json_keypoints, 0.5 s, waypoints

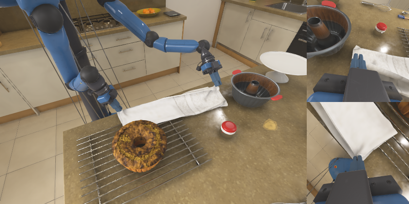R 360 -269 47, 38 9 -92, 23 -97 -1, 2. L 814 35 93, 55 -57 -62, -72 -69 0, 4. Camera 745 -711 614, -28 67 -69, 93 36 -4
{"right": {"points": [314.5, -280.6, 157.4, 357.4, -258.3, 47.0, 362.6, -280.1, 46.9]}, "left": {"points": [748.6, 102.6, 167.2, 805.7, 26.4, 93.3, 822.7, 42.7, 93.4]}}

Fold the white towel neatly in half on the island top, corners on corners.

{"right": {"points": [313.7, -261.0, 140.1, 354.5, -251.4, 27.2, 354.2, -271.8, 27.2]}, "left": {"points": [742.1, 110.6, 137.3, 803.2, 31.8, 69.8, 818.2, 46.2, 69.8]}}
